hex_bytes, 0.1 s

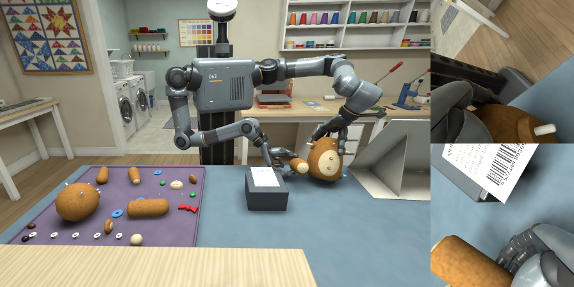R 289 407 691, 96 13 -26, -22 91 -35, 43, tips 16 17 124, 26 77 125, 6 76 125, -14 43 57. L 423 356 702, -24 90 -36, 21 -31 -93, 96, tips 12 9 122, 29 -101 124, 6 -105 125, -17 -99 121. Base. Camera 469, -1 42 91, 100 2 0

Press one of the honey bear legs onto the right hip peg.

800802834800800800B43800800800800800800800800800800800800800800800800800800292800800800800800800800800800800800800800800800
